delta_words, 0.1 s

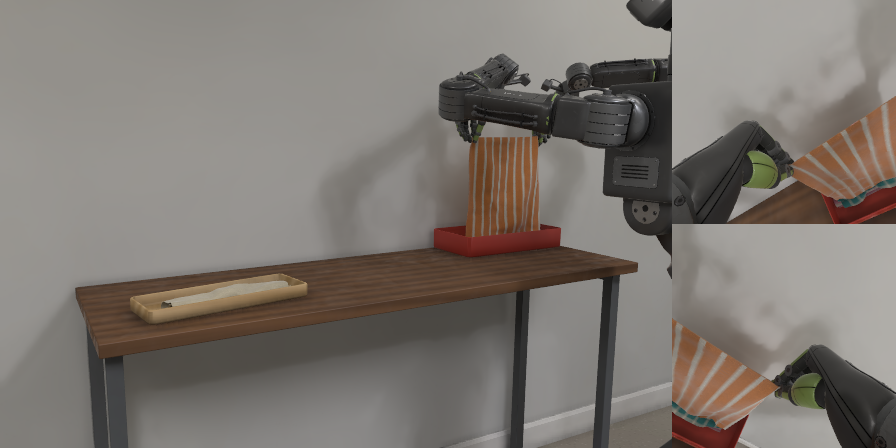R 622 48 1944, -6 99 11, -45 -13 88, 0, tips 14 44 125, 27 49 125, 4 49 126, -13 47 122, -27 49 109. L 396 37 1821, -5 99 11, 46 12 -88, 0, tips 14 -41 125, 20 -50 125, 4 -48 126, -13 -47 122, -28 -49 109. Base. Camera 376, 0 16 99, 100 0 0

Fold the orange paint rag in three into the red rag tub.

R down 10 away 3 tipaway 0t503526489i492486494m501493497r500500500l500500500 L left 1 down 11 away 3 tipaway 0t504474489i499514494m500507496r500500500l500499500 B500500500
